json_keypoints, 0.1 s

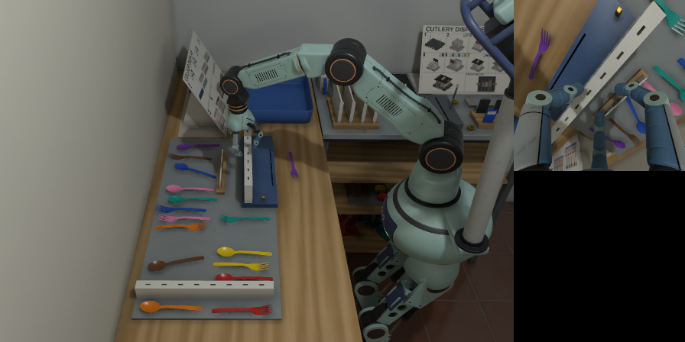R 558 -183 996, -11 3 -99, 98 17 -11, 53, tips 0 -35 146, 29 17 147, -30 18 147. Base. Camera 530 1086 1973, -1 -76 -65, -100 0 2
{"arm": {"points": [571.8, -186.6, 1115.6, 522.3, -189.2, 1000.3, 593.9, -176.9, 992.5], "thumb": [0.0, -34.9, 146.4], "index": [29.4, 17.5, 146.7], "middle": [-29.7, 17.6, 146.8]}, "base": [0.0, 0.0, 0.000]}

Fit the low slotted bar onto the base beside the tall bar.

{"arm": {"points": [585.5, -129.1, 1136.7, 531.1, -136.3, 1023.7, 599.3, -110.2, 1013.3], "thumb": [0.0, -35.8, 146.3], "index": [31.0, 18.0, 146.7], "middle": [-30.7, 18.0, 146.8]}, "base": [0.1, 0.2, 0.000]}
